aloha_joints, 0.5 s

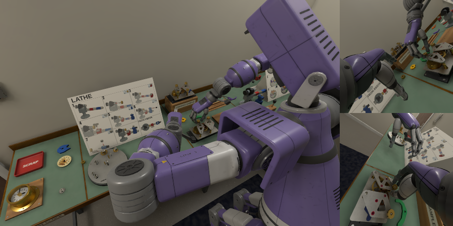R joints 126 23 -120 108 86 -27 10, 431 64 75, 0 -1 -100, 23 97 -1, 21, tips 15 29 124, 24 65 126, 6 65 125, -10 40 64. L joints 16 97 -23 139 -13 -20 88, 419 216 119, 42 -19 -89, -74 49 -45, 96, tips 15 12 123, 24 -105 124, 6 -106 125, -10 -40 66. Torso joints 445. Base. Camera -74 507 713, 66 -34 -67, -46 -89 0
[0.287, 1.684, -0.403, 2.422, -0.226, -0.353, 1.544, 1.00, 0.015, 0.012, 0.123, 0.024, -0.105, 0.124, 0.006, -0.106, 0.125, -0.010, -0.040, 0.066, 2.194, 0.395, -2.090, 1.878, 1.508, -0.465, 0.169, 0.22, 0.015, 0.029, 0.124, 0.024, 0.065, 0.126, 0.006, 0.065, 0.125, -0.010, 0.040, 0.064, 0.445, 0.000, 0.000, 0.000]

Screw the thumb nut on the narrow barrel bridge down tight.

[0.294, 1.689, -0.409, 2.422, -0.231, -0.351, 1.553, 1.00, 0.015, 0.012, 0.123, 0.024, -0.106, 0.124, 0.005, -0.106, 0.125, -0.010, -0.040, 0.066, 1.882, 0.364, -1.680, 1.553, 1.995, -1.011, -0.998, 0.22, 0.015, 0.029, 0.124, 0.024, 0.065, 0.126, 0.006, 0.064, 0.125, -0.010, 0.040, 0.066, 0.444, 0.000, 0.000, 0.000]
